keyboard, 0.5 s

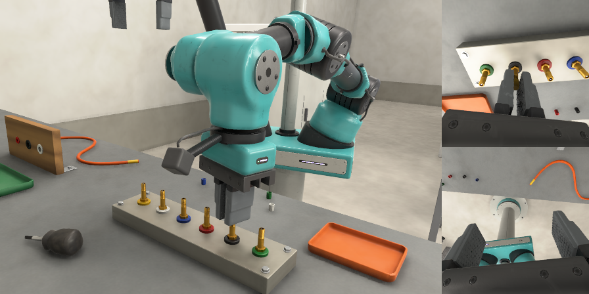R -165 -37 760, 0 100 0, -93 0 36, 94. L 24 216 435, -1 100 1, -60 -1 80, 9. Camera 288, 1 28 96, 100 -3 0

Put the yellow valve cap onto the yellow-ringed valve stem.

L> e23 z15
